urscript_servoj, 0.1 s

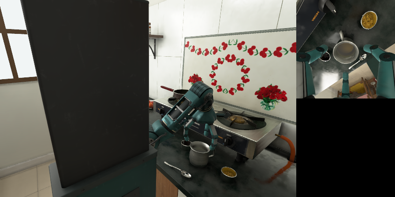R joints 117 32 105 27 -104 151, -88 -439 126, 0 0 -100, -28 96 0, 106, tips 0 -61 152, 53 31 153, -53 31 153. Torso joints 623. Base. Camera -434 100 503, 78 -56 -30, -58 -81 0
servoj([2.0394, 0.5654, 1.8334, 0.4728, -1.8172, 2.6410])
rq_move(73)
set_thumb([0.000, -0.061, 0.152])
set_index([0.053, 0.031, 0.153])
set_middle([-0.053, 0.031, 0.153])
set_torso([0.623])
set_base([0.000, 0.000, 0.0000])

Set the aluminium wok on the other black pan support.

servoj([2.0389, 0.5714, 1.8364, 0.4740, -1.8273, 2.6462])
rq_move(72)
set_index([0.053, 0.030, 0.153])
set_base([0.000, 0.000, -0.0002])
